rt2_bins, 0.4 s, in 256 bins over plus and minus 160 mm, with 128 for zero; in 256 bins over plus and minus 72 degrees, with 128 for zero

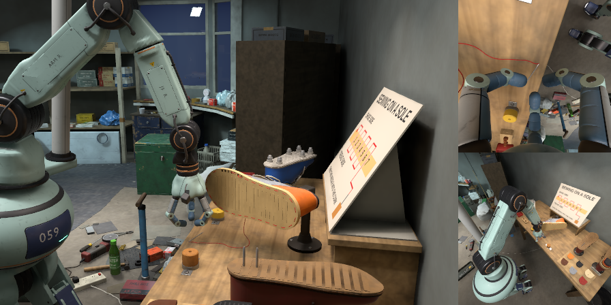R 370 193 51, 0 7 -100, -99 11 1, 26, tips 0 -21 132, 18 10 132, -18 11 133. Base. Camera 875 -725 505, -38 89 -23, 92 39 0

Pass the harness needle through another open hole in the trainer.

0 126 130 114 126 128 128 208 128 128 128 128 128 128 128 128 128 128 128 128
